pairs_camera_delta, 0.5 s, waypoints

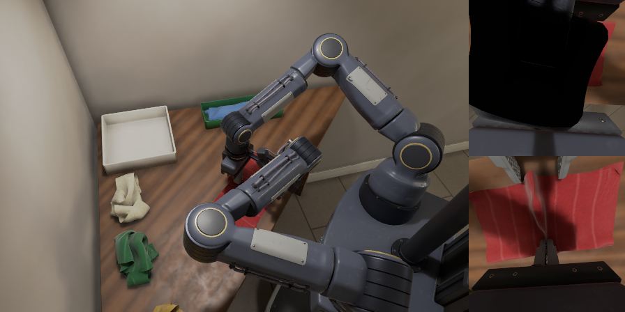R 11 71 1045, 2 65 76, -53 65 -54, 2. L 113 108 991, -24 50 83, 53 -65 55, 50. Base. Camera 889, 4 -62 -78

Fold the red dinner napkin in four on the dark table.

R: position x=+0 y=+0 z=+0 rotation rx=-0.1 ry=+0.1 rz=+0.1 grip=+1 | L: position x=-17 y=+4 z=+18 grip=+14 | base forward=+0 left=+0 turn_left=+0.0
